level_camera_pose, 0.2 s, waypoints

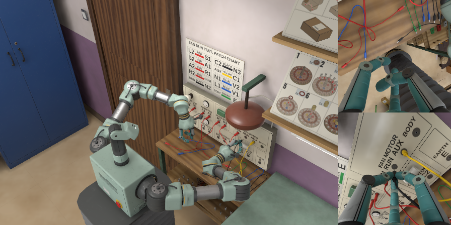R 295 1330 1337, 73 1 68, -1 100 0, 6, tips 0 -11 146, 9 5 146, -9 5 146. L 32 1322 1379, 19 97 -17, 72 -26 -65, 29, tips 0 -28 102, 17 -10 147, -17 -9 146. Base. Camera 1551, -4 63 78, 100 7 0
R574833584573501568499600500006t500500500i500500500m500500500 L508830595519597483572474435029t500500500i500500500m500500500 B500500500

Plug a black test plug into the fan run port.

R576833586573500568500600500016t500520488i473483477m525484480
